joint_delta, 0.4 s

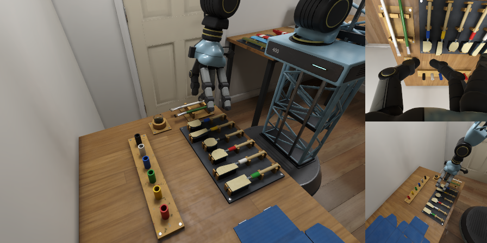R joints 5 20 9 130 -6 16 -81, 599 41 159, 23 4 -97, 0 100 4, 23, tips 0 -28 176, 30 124 158, 0 19 178, -30 124 158. Torso joints 491. Camera 861 539 495, -28 -72 -64, -92 40 -4

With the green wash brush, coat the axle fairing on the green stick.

R561504519542501429455477t500513496i500495505m500484494r500495505
